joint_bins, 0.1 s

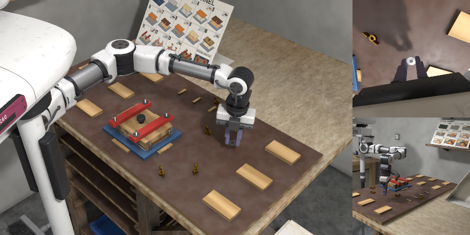R joints 9 90 91 84 -91 -89 -101, 605 -453 941, 0 1 -100, 13 -99 -1, 22. Torso joints 688. Base. Camera -378 -644 1837, 72 28 -63, 36 -93 0

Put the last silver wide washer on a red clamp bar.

125 134 122 131 123 122 127 44 128 128 128 128
